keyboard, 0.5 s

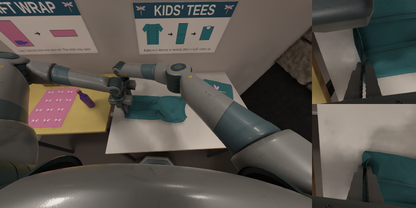R -201 636 482, -2 100 -1, 100 2 -5, 6. L -207 635 358, -2 100 0, 100 2 -5, 7. Base. Head 3 56. Camera 667, 0 83 56, 100 0 0

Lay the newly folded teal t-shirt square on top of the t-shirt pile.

R> a1 f1 L> a1 f1 x1
